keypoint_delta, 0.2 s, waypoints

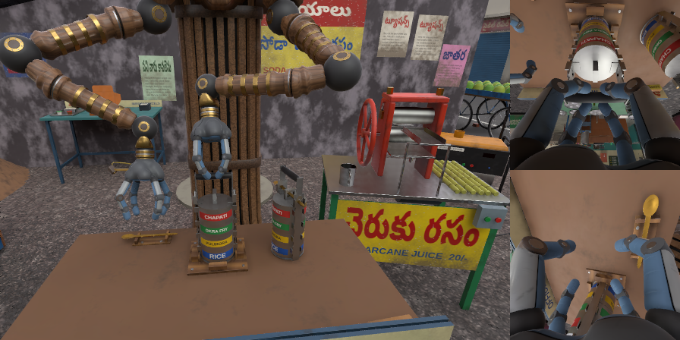R -366 502 869, 0 93 -36, 67 26 70, 103, tips 0 -61 179, 62 0 179, 0 62 179, -62 0 179. L -132 362 869, 7 91 -42, 62 29 73, 32, tips 0 27 178, 26 2 178, -3 -25 178, -26 -3 178. Base. Camera 680, 0 37 93, 100 0 0

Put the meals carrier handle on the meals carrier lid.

R500500500514505514486494485t500511500i488500500m500488500r512500500 L500498500502501504496498497t500503500i502499500m501497500r497501500 B500500500
